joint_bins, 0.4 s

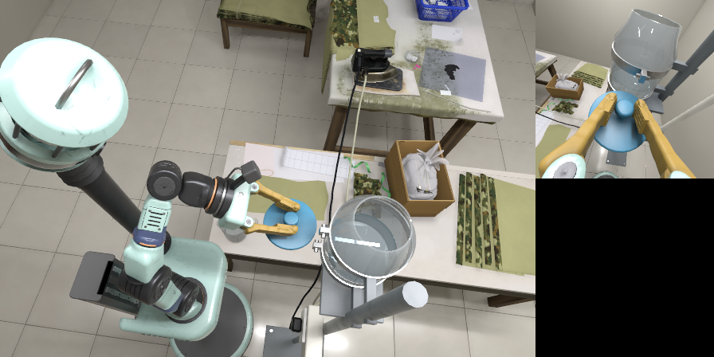R joints -72 -10 60 121 -94 47, 300 121 909, 90 0 -44, 0 -100 0, 26. Torso joints 835. Camera 284 -98 1486, -5 45 -89, 99 13 1

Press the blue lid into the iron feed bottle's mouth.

128 129 124 128 127 126 1 128
